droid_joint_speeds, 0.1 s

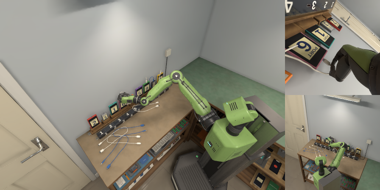R joints -29 125 102 -55 43, 591 -576 206, 32 -95 1, 95 32 -2, 0, tips 16 39 108, 19 50 108, 6 45 62, -10 43 55. Torso joints 523. Base. Camera 642 277 1041, -18 -67 -72, -96 29 -3

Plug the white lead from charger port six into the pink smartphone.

[-0.04, 0.01, -0.01, -0.01, 0.03, 1.00, 0.005, 0.016, -0.014, 0.005, -0.015, -0.019, 0.000, 0.000, 0.000, 0.000, 0.000, 0.000, 0.000, 0.000, 0.000, 0.00]
